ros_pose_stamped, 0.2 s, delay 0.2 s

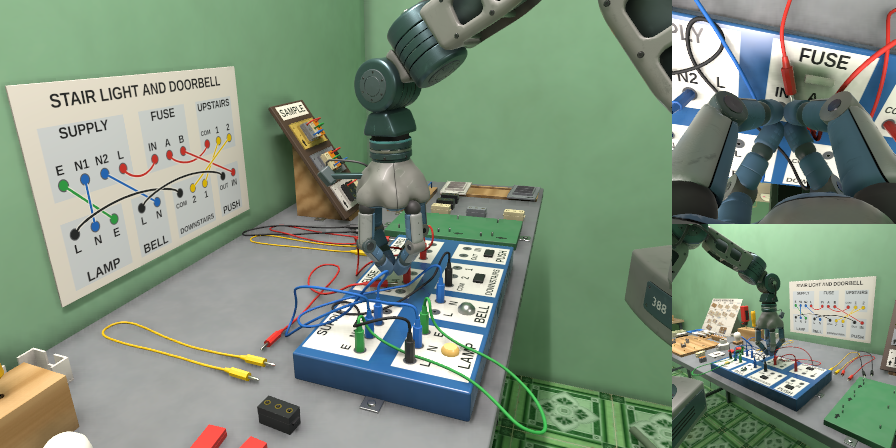R 450 -221 87, -2 1 -100, -94 -35 2, 7, tips 0 -13 157, 13 0 157, 0 12 157, -13 0 157. Base. Camera 651 449 396, -16 -93 -33, -98 18 -5
pose: {position: {x: 0.4497, y: -0.2211, z: 0.0871}, orientation: {x: 0.821, y: -0.571, z: -0.013, w: 0.001}}
gripper: {position: 0.0069}
thumb: {thumb_x: 0.0000, thumb_y: -0.0134, thumb_z: 0.1574}
index: {index_x: 0.0126, index_y: 0.0000, index_z: 0.1570}
middle: {middle_x: 0.0000, middle_y: 0.0125, middle_z: 0.1569}
ring: {ring_x: -0.0126, ring_y: 0.0000, ring_z: 0.1567}
base: {forward: 0.0000, left: 0.0000, turn_left: 0.000}

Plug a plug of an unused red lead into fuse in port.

pose: {position: {x: 0.4573, y: -0.2327, z: 0.0943}, orientation: {x: 0.881, y: -0.472, z: -0.026, w: 0.006}}
gripper: {position: 0.0199}
thumb: {thumb_x: 0.0000, thumb_y: -0.0195, thumb_z: 0.1574}
index: {index_x: 0.0191, index_y: 0.0000, index_z: 0.1573}
middle: {middle_x: 0.0000, middle_y: 0.0197, middle_z: 0.1569}
ring: {ring_x: -0.0192, ring_y: 0.0000, ring_z: 0.1575}
